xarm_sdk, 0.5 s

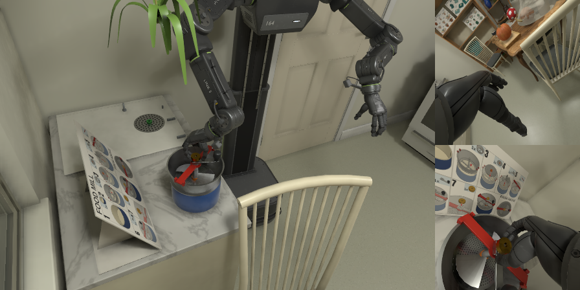R 464 -451 198, 0 0 -100, -64 -77 0, 37, tips 12 14 105, 20 64 105, 6 64 105, -8 33 52, -17 32 47. L 533 159 257, 0 0 -100, -100 0 0, 81, tips 13 10 103, 18 -89 104, 3 -89 105, -11 -90 102, -24 -88 86. Base. Camera 1180 -667 898, -70 28 -65, 33 94 6
right.set_servo_cartesian([463.8, -451.4, 197.8, 180.0, -0.2, -39.7])
right.set_gripper_position(393)
right.move_thumb(12.2, 14.2, 104.7)
right.move_index(20.1, 64.0, 105.4)
right.move_middle(5.8, 64.1, 104.9)
right.move_ring(-7.9, 33.4, 52.4)
right.move_little(-17.3, 32.2, 47.3)
left.set_servo_cartesian([533.4, 159.0, 256.6, 179.9, 0.0, -90.0])
left.set_gripper_position(850)
left.move_thumb(12.6, 10.3, 103.3)
left.move_index(17.7, -89.0, 104.3)
left.move_middle(3.3, -89.5, 105.3)
left.move_ring(-10.6, -90.1, 102.1)
left.move_little(-23.7, -87.8, 85.8)
base.move(0.0, 0.0, 0.0)

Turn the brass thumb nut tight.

right.set_servo_cartesian([463.1, -450.7, 197.5, 180.1, 0.1, 20.5])
right.set_gripper_position(390)
right.move_thumb(12.3, 13.9, 104.7)
right.move_index(19.6, 64.0, 105.4)
right.move_middle(5.8, 64.2, 104.9)
right.move_ring(-7.9, 33.3, 54.7)
right.move_little(-17.5, 32.7, 49.8)
left.set_servo_cartesian([533.2, 159.4, 256.6, 179.9, 0.1, -90.0])
base.move(0.0, -0.1, 0.0)
